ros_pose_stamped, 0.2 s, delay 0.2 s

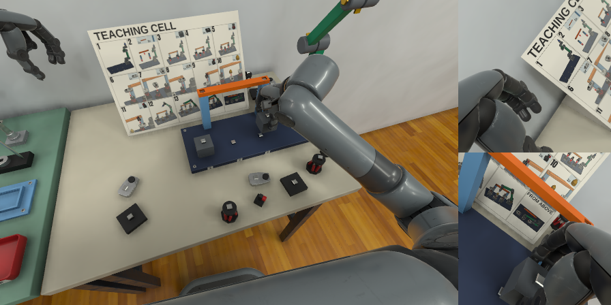R 526 -207 91, 0 0 -100, 99 11 1, 41, tips 17 17 124, 26 75 125, 6 75 125, -14 43 56. L 633 304 254, 0 1 -100, -96 29 0, 45, tips 17 -16 123, 26 -78 124, 6 -77 125, -13 -40 66. Base. Head -11 54. Camera 122 -15 522, 57 -12 -81, -20 -98 0
right_pose: {position: {x: 0.5263, y: -0.2074, z: 0.0911}, orientation: {x: 0.666, y: 0.746, z: 0.003, w: 0.000}}
right_gripper: {position: 0.0414}
right_thumb: {thumb_x: 0.0170, thumb_y: 0.0168, thumb_z: 0.1236}
right_index: {index_x: 0.0261, index_y: 0.0747, index_z: 0.1248}
right_middle: {middle_x: 0.0056, middle_y: 0.0748, middle_z: 0.1246}
right_ring: {ring_x: -0.0135, ring_y: 0.0426, ring_z: 0.0564}
left_pose: {position: {x: 0.6326, y: 0.3041, z: 0.2542}, orientation: {x: -0.596, y: 0.803, z: 0.003, w: 0.001}}
left_gripper: {position: 0.0453}
left_thumb: {thumb_x: 0.0166, thumb_y: -0.0158, thumb_z: 0.1233}
left_index: {index_x: 0.0264, index_y: -0.0777, index_z: 0.1245}
left_middle: {middle_x: 0.0056, middle_y: -0.0774, middle_z: 0.1247}
left_ring: {ring_x: -0.0131, ring_y: -0.0403, ring_z: 0.0665}
base: {forward: 0.0000, left: 0.0000, turn_left: 0.000}
head: {pan: -0.199, tilt: 0.947}

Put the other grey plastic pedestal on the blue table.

right_pose: {position: {x: 0.5240, y: -0.1952, z: 0.0648}, orientation: {x: 0.666, y: 0.746, z: 0.003, w: 0.000}}
right_gripper: {position: 0.0270}
right_thumb: {thumb_x: 0.0223, thumb_y: 0.0558, thumb_z: 0.1106}
right_index: {index_x: 0.0241, index_y: 0.0539, index_z: 0.1197}
right_middle: {middle_x: 0.0056, middle_y: 0.0551, middle_z: 0.1183}
right_ring: {ring_x: -0.0134, ring_y: 0.0425, ring_z: 0.0564}
left_pose: {position: {x: 0.6325, y: 0.3043, z: 0.2543}, orientation: {x: -0.596, y: 0.803, z: 0.003, w: 0.001}}
left_gripper: {position: 0.0451}
left_thumb: {thumb_x: 0.0173, thumb_y: -0.0163, thumb_z: 0.1232}
left_index: {index_x: 0.0259, index_y: -0.0772, index_z: 0.1244}
left_middle: {middle_x: 0.0056, middle_y: -0.0775, middle_z: 0.1240}
left_ring: {ring_x: -0.0132, ring_y: -0.0403, ring_z: 0.0666}
